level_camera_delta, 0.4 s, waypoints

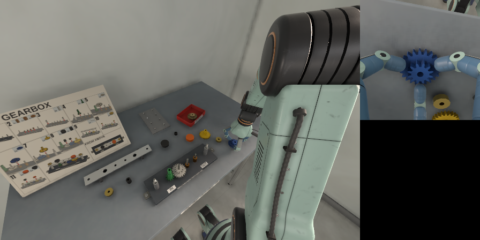R 273 558 414, 0 100 0, -96 0 -27, 43, tips 0 -30 133, 26 15 133, -25 15 132. Base. Camera 569, 0 69 72, 100 0 0

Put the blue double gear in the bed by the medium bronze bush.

R500500500500500500488t500506500i494496500m505497500
